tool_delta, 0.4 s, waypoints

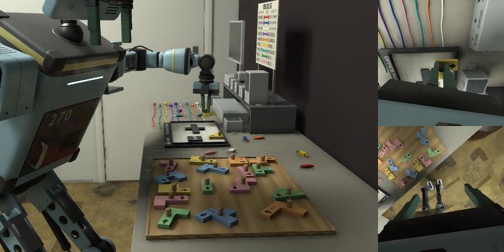R -162 30 878, 0 100 0, -37 0 -93, 110. L 75 368 1769, -1 100 0, 98 1 -19, 12. Base. Camera 444, 0 24 97, 100 0 0

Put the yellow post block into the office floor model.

R500500499 L505496516500500501488 B500500500
